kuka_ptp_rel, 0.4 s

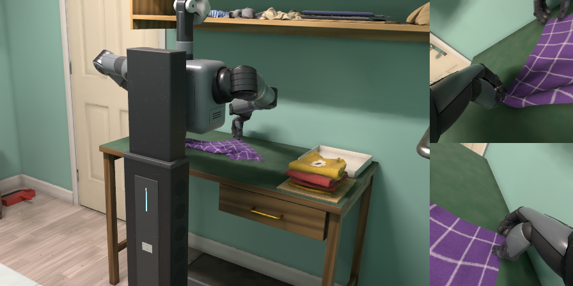R joints 72 11 -81 50 72 -36 12, 689 113 26, 1 0 -100, 69 72 1, 34, tips 17 21 123, 26 72 125, 6 72 125, -15 72 121. L joints 46 92 -92 137 12 -64 114, 441 291 44, 0 1 -100, -91 -42 -1, 0, tips 16 -48 120, 24 -58 124, 6 -56 124, -13 -52 121. Torso joints 657. Base. Camera -1215 -900 637, 82 49 -29, 52 -85 3

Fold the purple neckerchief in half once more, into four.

R: PTP_REL {A1 -0.56, A2 -1.36, A3 0.02, A4 -2.28, A5 0.56, A6 0.73, A7 -1.46}
R: GRIP(34.8)
